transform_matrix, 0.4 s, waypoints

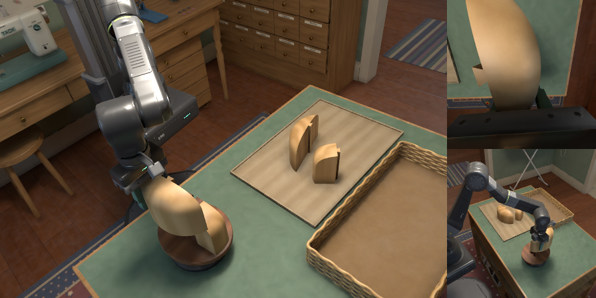R 479 -340 223, 0 0 -100, -6 -100 0, 43. Base. Camera 1012 -601 840, -53 51 -67, 77 62 -14
matrix: 0.998 -0.061 0.002 0.479 -0.061 -0.998 0.001 -0.340 0.002 -0.001 -1.000 0.223; gripper: 0.043
base: 0.000 0.000 0.000

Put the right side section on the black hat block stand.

matrix: 0.998 -0.061 0.008 0.480 -0.061 -0.998 0.001 -0.340 0.008 -0.002 -1.000 0.177; gripper: 0.033
